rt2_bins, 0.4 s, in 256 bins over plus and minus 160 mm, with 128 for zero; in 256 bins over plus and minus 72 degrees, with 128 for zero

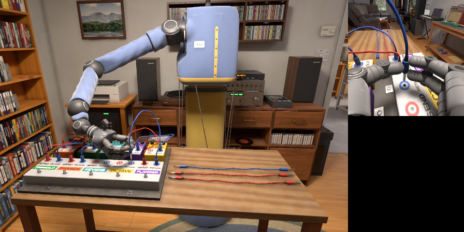R 795 -325 120, 26 93 -25, 96 -27 0, 6, tips 0 -15 159, 15 13 159, -15 13 161. Base. Camera 1542 -35 537, -94 -13 -33, -13 99 -1

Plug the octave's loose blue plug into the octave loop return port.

0 128 128 126 128 128 128 255 128 128 128 128 128 128 128 128 129 128 128 128
